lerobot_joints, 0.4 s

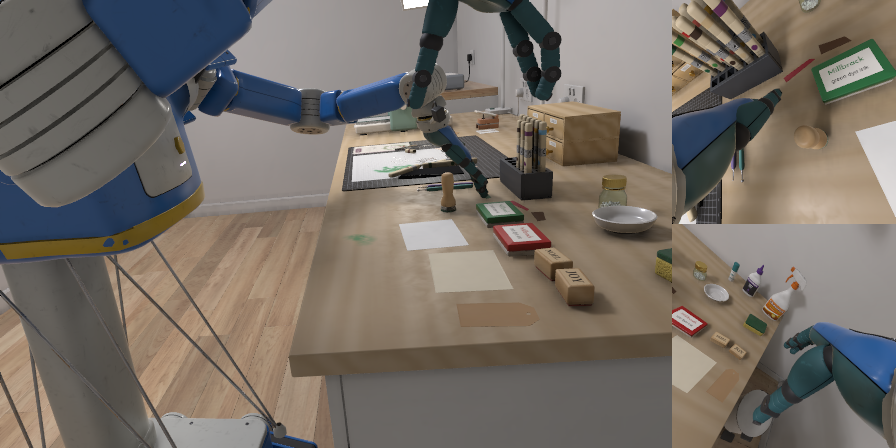R joints 65 63 -32 112 65 -97 52, 576 -203 264, 0 0 -100, 100 0 0, 96, tips 15 -12 123, 21 106 124, 4 106 125. L joints 42 57 -36 99 56 -94 66, 570 277 26, -32 -17 -93, -82 -44 36, 28, tips 55 -104 74, 27 -138 103, 4 -156 99. Torso joints 472. Camera 510 -708 307, -16 93 -32, 99 13 -10
{"right_j1.pos": 65.3, "right_j2.pos": 62.9, "right_j3.pos": -31.6, "right_j4.pos": 111.8, "right_j5.pos": 65.1, "right_j6.pos": -97.5, "right_j7.pos": 51.8, "right_grip.pos": 100, "right_thumb_x.pos": 15.0, "right_thumb_y.pos": -12.0, "right_thumb_z.pos": 123.1, "right_index_x.pos": 21.2, "right_index_y.pos": 105.6, "right_index_z.pos": 124.3, "right_middle_x.pos": 4.0, "right_middle_y.pos": 106.3, "right_middle_z.pos": 125.3, "left_j1.pos": 42.3, "left_j2.pos": 57.1, "left_j3.pos": -35.6, "left_j4.pos": 99.4, "left_j5.pos": 55.7, "left_j6.pos": -94.2, "left_j7.pos": 66.2, "left_grip.pos": 29, "left_thumb_x.pos": 55.4, "left_thumb_y.pos": -103.5, "left_thumb_z.pos": 74.3, "left_index_x.pos": 26.5, "left_index_y.pos": -138.1, "left_index_z.pos": 103.3, "left_middle_x.pos": 4.3, "left_middle_y.pos": -155.5, "left_middle_z.pos": 99.1, "t1.pos": 471.8}

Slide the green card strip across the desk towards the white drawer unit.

{"right_j1.pos": 65.5, "right_j2.pos": 62.7, "right_j3.pos": -31.7, "right_j4.pos": 111.6, "right_j5.pos": 65.1, "right_j6.pos": -97.6, "right_j7.pos": 51.7, "right_grip.pos": 100, "right_thumb_x.pos": 15.0, "right_thumb_y.pos": -12.0, "right_thumb_z.pos": 123.1, "right_index_x.pos": 21.2, "right_index_y.pos": 105.6, "right_index_z.pos": 124.3, "right_middle_x.pos": 4.0, "right_middle_y.pos": 106.3, "right_middle_z.pos": 125.3, "left_j1.pos": 35.3, "left_j2.pos": 64.4, "left_j3.pos": -33.2, "left_j4.pos": 110.3, "left_j5.pos": 60.1, "left_j6.pos": -92.7, "left_j7.pos": 67.3, "left_grip.pos": 28, "left_thumb_x.pos": 55.4, "left_thumb_y.pos": -103.5, "left_thumb_z.pos": 74.2, "left_index_x.pos": 26.7, "left_index_y.pos": -143.3, "left_index_z.pos": 97.1, "left_middle_x.pos": 4.1, "left_middle_y.pos": -149.6, "left_middle_z.pos": 106.2, "t1.pos": 470.8}
